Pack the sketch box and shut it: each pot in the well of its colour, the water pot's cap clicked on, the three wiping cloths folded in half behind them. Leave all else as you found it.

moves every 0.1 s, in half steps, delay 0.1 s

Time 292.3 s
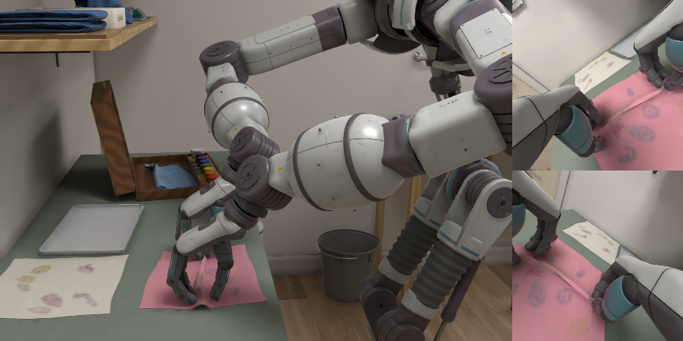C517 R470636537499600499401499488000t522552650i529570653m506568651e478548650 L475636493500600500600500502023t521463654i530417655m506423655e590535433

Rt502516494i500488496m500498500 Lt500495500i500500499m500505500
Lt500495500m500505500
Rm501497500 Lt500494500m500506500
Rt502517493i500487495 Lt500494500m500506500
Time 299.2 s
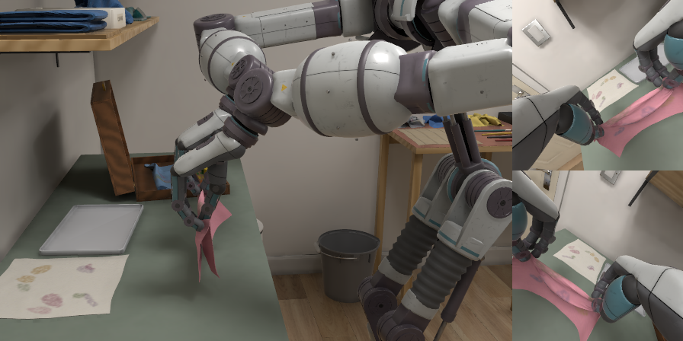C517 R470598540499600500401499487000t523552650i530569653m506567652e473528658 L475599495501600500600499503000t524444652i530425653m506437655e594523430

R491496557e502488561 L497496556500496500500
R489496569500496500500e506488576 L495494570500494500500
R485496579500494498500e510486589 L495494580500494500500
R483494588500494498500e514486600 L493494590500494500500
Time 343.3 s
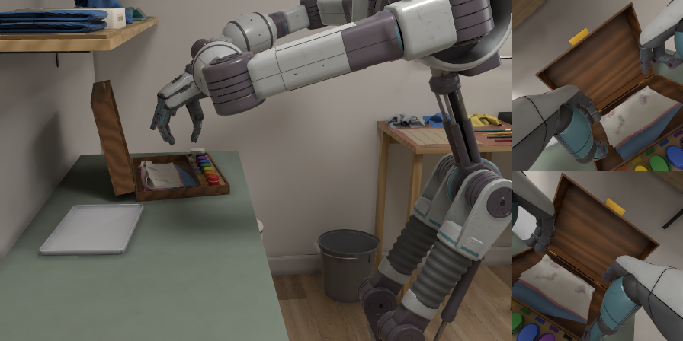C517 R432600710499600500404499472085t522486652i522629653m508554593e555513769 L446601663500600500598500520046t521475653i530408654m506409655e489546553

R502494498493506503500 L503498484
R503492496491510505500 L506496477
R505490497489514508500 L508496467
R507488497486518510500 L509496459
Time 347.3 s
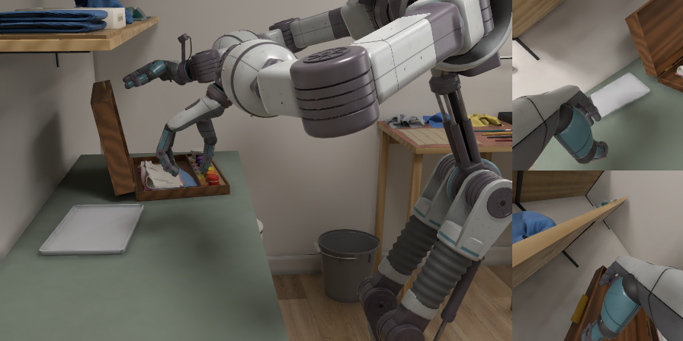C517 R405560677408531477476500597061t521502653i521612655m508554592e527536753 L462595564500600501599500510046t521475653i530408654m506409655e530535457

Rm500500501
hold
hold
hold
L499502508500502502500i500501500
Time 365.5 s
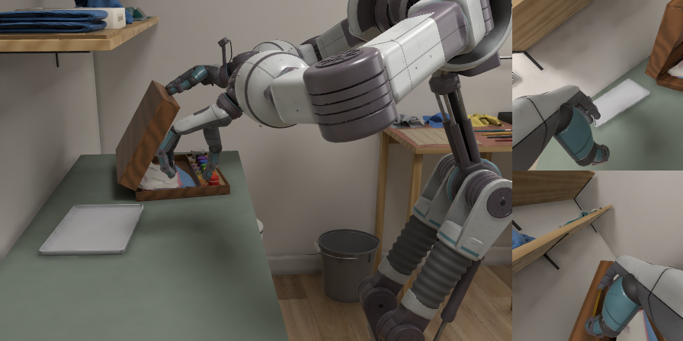C517 R438569686411540479477500597041t521515653i522599655m509555579e557548763 L462597564486599500599514502059t521482653i530402655m506402654e534536455

R535518508501500496500
R527514507501500496500e513476510
R520510503e507480507
R512506502500500498500
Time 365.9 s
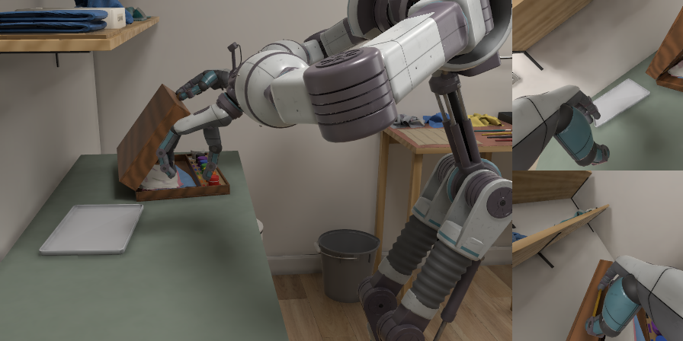C517 R444573688411541479477500597041t521515653i521599655m509555579e560544765 L462597564486599500599514502059t521482653i530402655m506402654e534536455

hold
hold
hold
R504500499
R508504501500500498500
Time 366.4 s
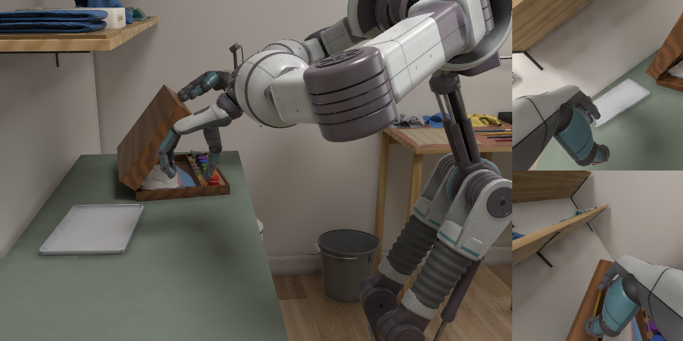C517 R445573688412542479477500597041t521515653i521599655m509555579e561543766 L462597564486599500599514502059t521482653i530402655m506402654e534536455

R514508502
R520514503501500496500
R525520506501500496500
R531526507501500496500
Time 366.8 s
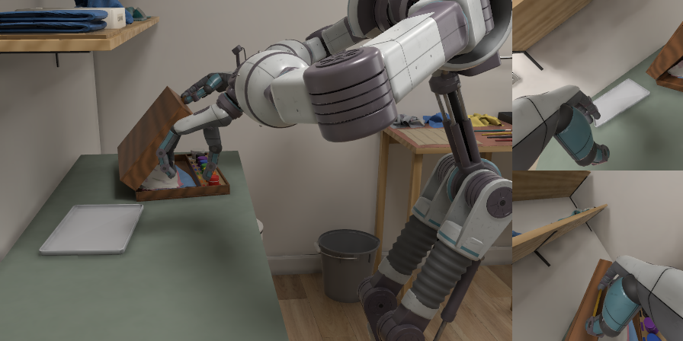C517 R448576689412544479477500597041t521515653i521599654m509555579e562541767 L462597564486599500599514502059t521482653i530402655m506402654e534536455

R535532508501500496500
R537534508501500494500
R537538508
R535538508501500496500e525502506
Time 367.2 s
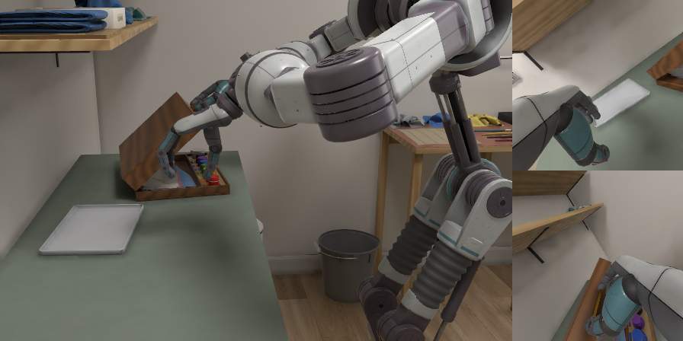C517 R456583691414546480477500597041t521515653i521599654m509555579e566538768 L462597564486599500599514502059t521482653i530402655m506402654e534536455

R533540508501500496500e532516503
R533542508501500494500e532520501
R529542507e530518501
R530544505501500496500e529520499
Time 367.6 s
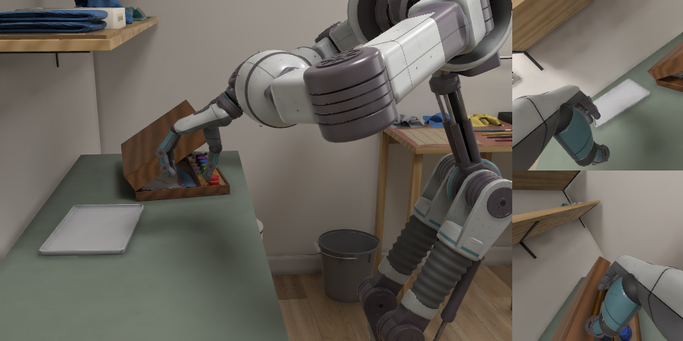C517 R462592692415549480477500597041t521515653i521599654m509555579e572541769 L463597564486599500599514502059t521482653i530402655m506402654e534536455

R528544505501500496500e529520499
R526546504501500494500e527524496
R524546504501500494500e525524496
R522548504e523524496
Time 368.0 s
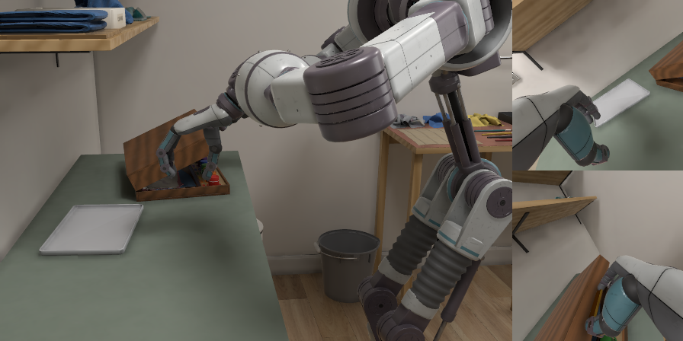C517 R468601694417552480477500597041t521515653i521599654m509555579e578546768 L463598564486599500599514502059t521482653i530402655m506402654e534536455

R520548503501500496500e519522495
R516548503501500496500e519526493
R512540500501500496500e524530492
R510534500501500496500e530536489
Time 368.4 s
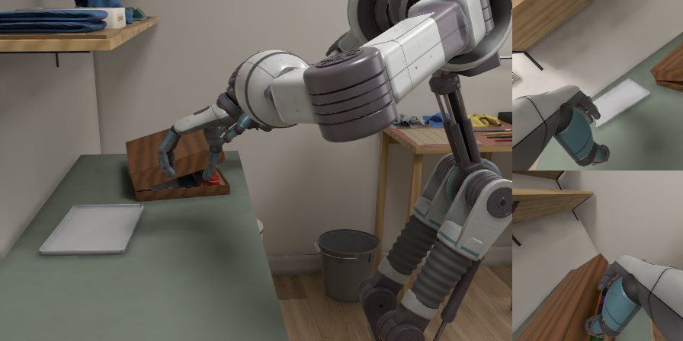C517 R471611695418554481477500597041t521516653i521599654m509555579e582551767 L462597564486599500599514502059t521482653i530402655m506402654e534536455

R506528499e536540488
R506530499500500498500e539542486
R504526499500500498500e535538485
R504524499e529532486
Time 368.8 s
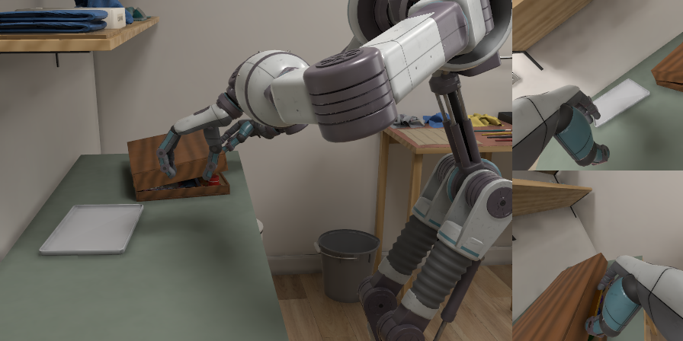C517 R473617695419555481477500597041t521516653i521599654m509555579e589559764 L463597564486599500599514502059t521482653i530402655m506402654e534536455

R502520498500500498500e524528488
R502518498e522526487
R500508498e520522489
R501504496e520520489
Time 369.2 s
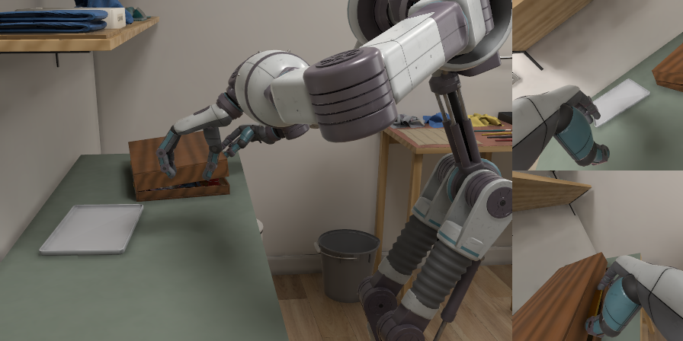C517 R473621695419556481477500597041t521516653i521599654m509555579e594564761 L462597564486599500599514502059t521482653i530402655m506402654e534536455

R500502498e511512494
Re505504497
hold
hold
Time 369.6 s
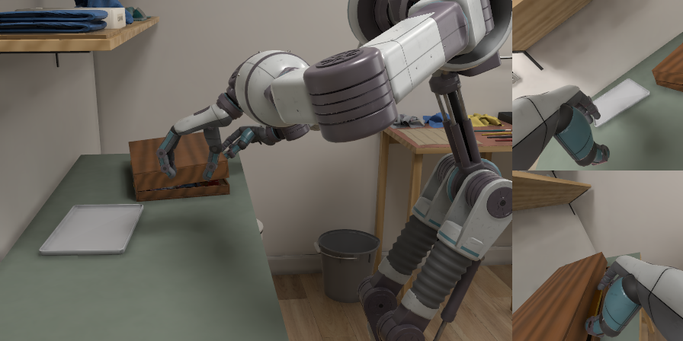C517 R473621695419556481477500597041t521516653i521599654m509555579e596566761 L462597564486599500599514502059t521482653i530402655m506402654e534536455

hold
R498502498e504506499
R500504498e513514492
R500506498e520518491
R500504498e522520487
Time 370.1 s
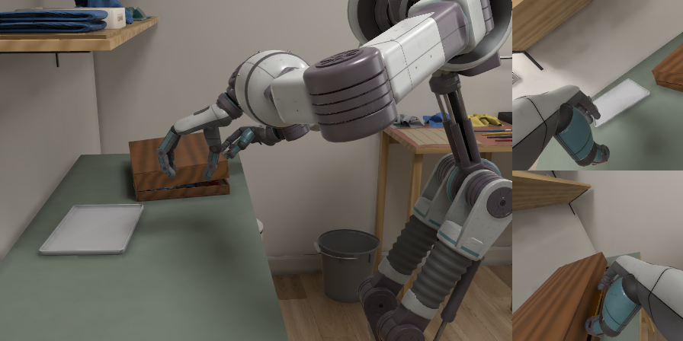C517 R474622695419556481477500597041t521516653i521599654m509555579e598568759 L462597564486599500599514502059t521482653i530402655m506402654e534536455

R500506500e523522485
R500506500e525522486
R502506500e525520486
R502504498e523520485
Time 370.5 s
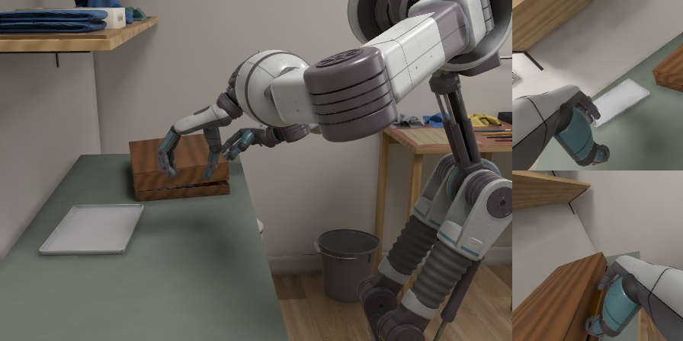C517 R474624695419556481477500597041t521516653i521599654m509555579e603572756 L463598564486599500599514502059t521482653i530402655m506402654e534536455

R502506498e523520484
R500508498e523522484
R500506498e523520484
R500506498e523522484
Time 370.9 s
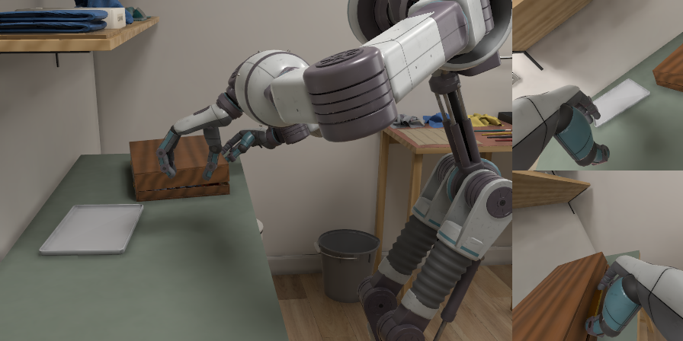C517 R474625695419556481477500597041t521516653i521599654m509555579e607577753 L462597564486599500599514502059t521482653i530402655m506402654e534536455

R500504498e523522482
R500506498t504527496m500501499e523522482
R500506498e521520481
R500506498e522522479
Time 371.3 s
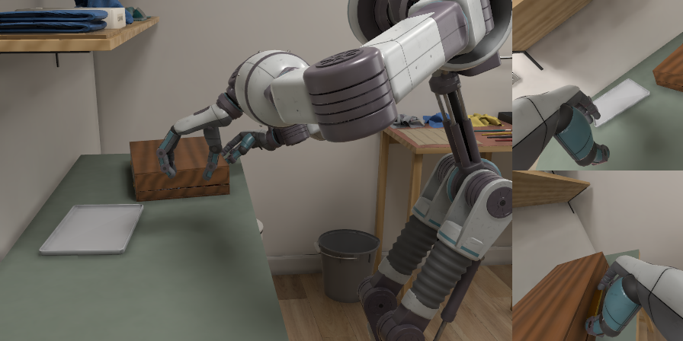C517 R474626695419556481477500597041t521516653i521599654m509556579e612581749 L462597564486599500599514502059t521482653i530402655m506402654e534536455

R500506498e522522479
R498508498e522524477
R498506498e520522477
R498508498e520522477
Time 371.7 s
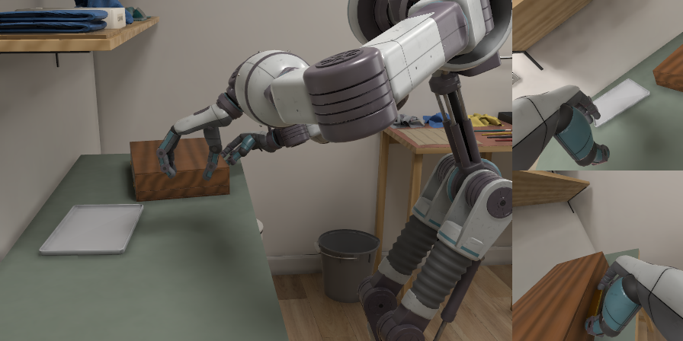C517 R474628696419556481477500597042t521516653i522599654m509556579e616585745 L463597564486599500599514502059t521482653i530402655m506402654e534536455

R498500500e493494507
hold
hold
hold
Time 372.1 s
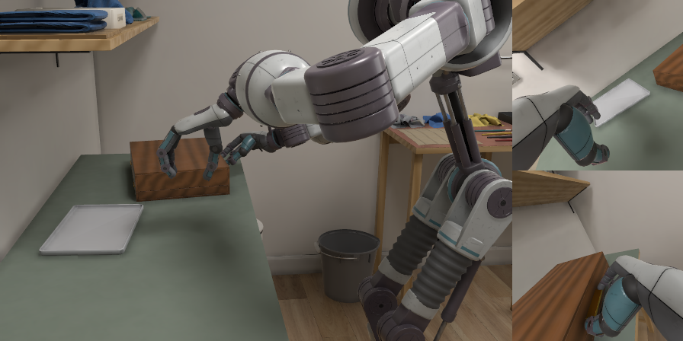C517 R474628696419556481477500597042t522516653i522599654m509556579e615584745 L462597564486599500599514502059t521482653i530402655m506402654e534536455

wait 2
R498500498t502515499i502485499
Rt500501500i500499500
Rt500499500i500501500
hold
Rt500499500
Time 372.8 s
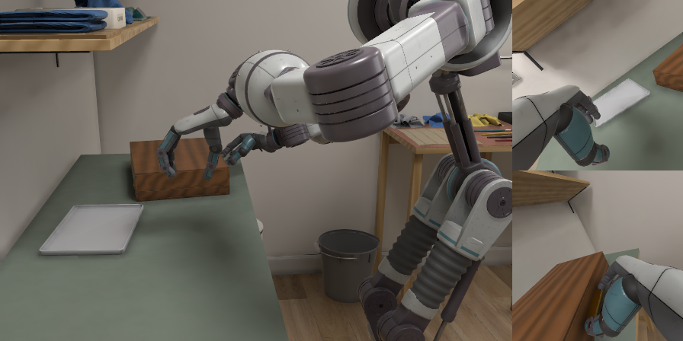C517 R474627695419556481477500597045t521514653i521602654m509556579e615585745 L463597564486599500599514502059t521482653i530402655m506402654e534536455

Ri500499500
Rt500495500i500503500
Rt500492500i500508500m500499506
Rt500491500i500512500m500498509
Ri500507500m500498509
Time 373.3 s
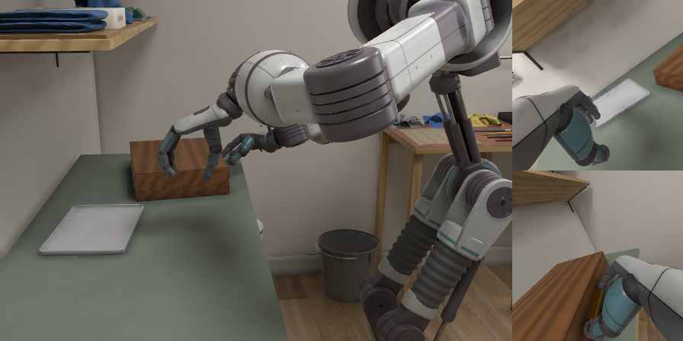C517 R474628695420556481477500597055t521507653i521610655m509555584e615585745 L463597564486599500599514502059t521482653i530402655m506402654e534536455

Rm500500507
Rm500500505
Rm500501504
hold
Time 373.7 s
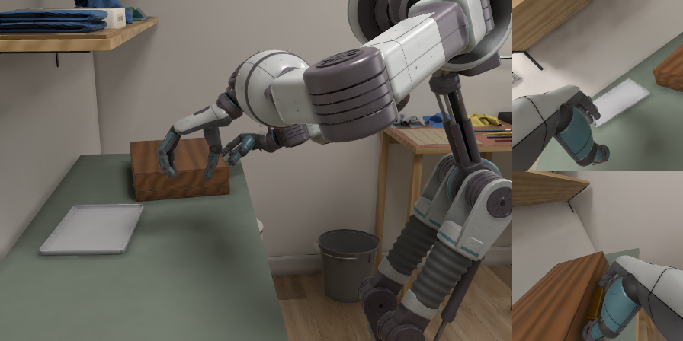C517 R474628695420556481477500597059t521504653i521613655m509554592e615585745 L463597564486599500599514502059t521482653i530402655m506402654e534536455

hold
R502498500e509506493
R504496501t500498500i500501500e520510487
R510494502e527510484
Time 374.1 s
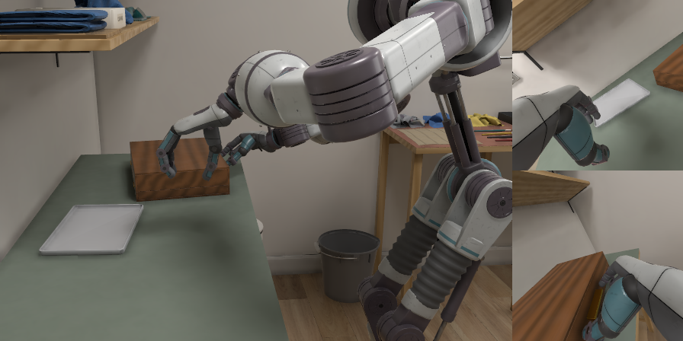C517 R474627695420556481477500597060t521503653i521613655m509555593e617586744 L462598564486599500599514502059t521482653i530402655m506402654e534536455

R514488502i500502500e531506487
R522488504t500498500i500503500e529494497
R523482506i500502500e525484506
R523482510t500496500i500503500e522478512
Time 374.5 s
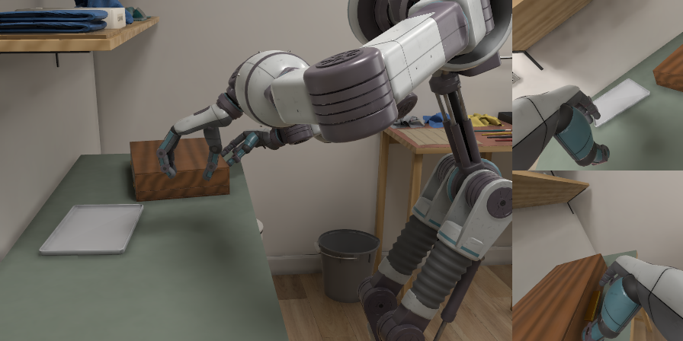C517 R478624696420556481477500597064t521501653i521616655m509555593e622585743 L462597564486599500599514502059t521482653i530402655m506402654e534536455

R522480514t500498500e525478510
R522470524t500496500i500504500e543484497
R522460538t500498500i500502500e551476498
R520454548t500496500i500504500
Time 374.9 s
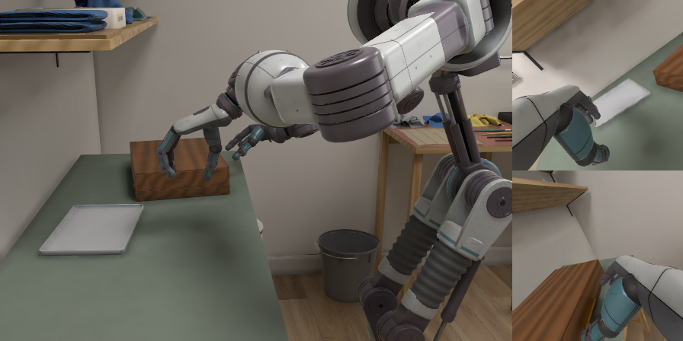C517 R483619701420557481477500597070t521497653i521620655m509555593e630580744 L462598564486599500599514502059t521482653i530402655m506402654e534536455

R516452553i500502500
R513456555500500500500t500496500i500503500
R512458553e526440529
R511462544t501497500i501503500e522446524
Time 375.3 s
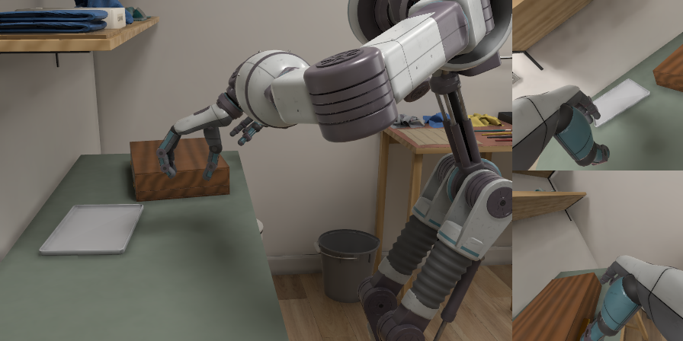C517 R486609712420557480476500597077t521492653i521623654m509555593e636568750 L462597564486599500599514502059t521482653i530402655m506402654e534536455

R510468536e520460515
R506478525i500501500
R504488515
R501492506
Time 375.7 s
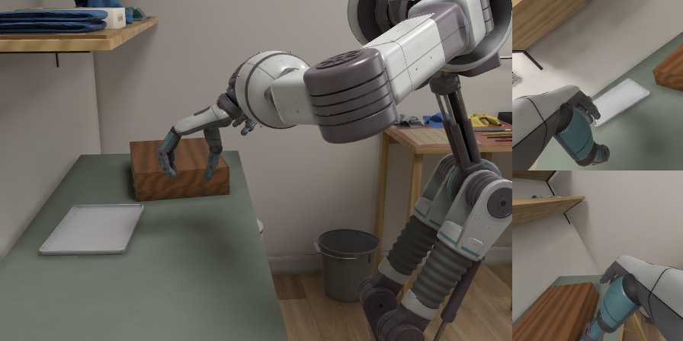C517 R487604718420556481477500597079t522491653i521625654m509555593e639562752 L463597564486599500599514502059t521482653i530402655m506402654e534536454

hold
hold
hold
hold
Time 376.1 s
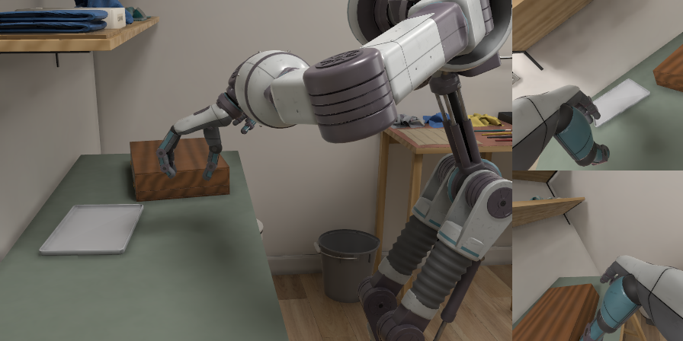C517 R488604718420556481477500597079t522490653i521625654m509555593e639562752 L463597564486599500599514502059t521482653i530402655m506402654e534536455

hold
hold
hold
hold
